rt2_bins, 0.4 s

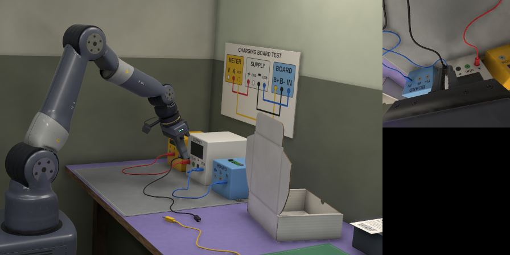R 592 129 912, 43 -1 -91, 1 100 0, 11. Base. Camera -301 -1530 1369, 47 86 -19, 88 -47 6

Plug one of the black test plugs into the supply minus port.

0 138 148 110 128 128 128 255 128 128 128
